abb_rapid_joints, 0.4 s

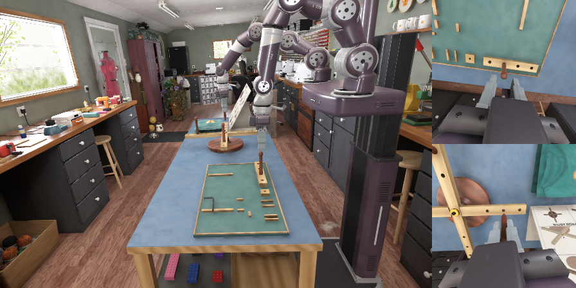R joints 21 56 2 79 0 44 -30, 524 -369 181, -1 0 -100, 16 -99 0, 15. L joints -2 22 36 110 1 9 0, 369 176 153, 3 0 -100, -3 -100 0, 32. Torso joints 872. Base. Camera 466 1061 484, 8 -94 -34, -100 -6 -7
T_ROB_R: MoveAbsJ [21.2,56.1,1.9,78.5,-0.3,43.6,-30.0], vmax, fine, tool0;
T_ROB_R: g_MoveTo 14.5;
T_ROB_L: MoveAbsJ [-2.2,22.2,36.2,110.5,0.8,8.9,-0.4], vmax, fine, tool0;
T_ROB_L: g_MoveTo 31.6;
Set_torso [871.9];
Set_base [0.0,0.0,0.0];

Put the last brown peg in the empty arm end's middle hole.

T_ROB_R: MoveAbsJ [21.1,59.0,2.8,77.0,-0.3,41.4,-29.8], vmax, fine, tool0;
T_ROB_R: g_MoveTo 0.0;
T_ROB_L: MoveAbsJ [-2.1,32.8,40.4,102.8,2.9,2.0,-2.5], vmax, fine, tool0;
Set_base [0.0,0.1,0.0];
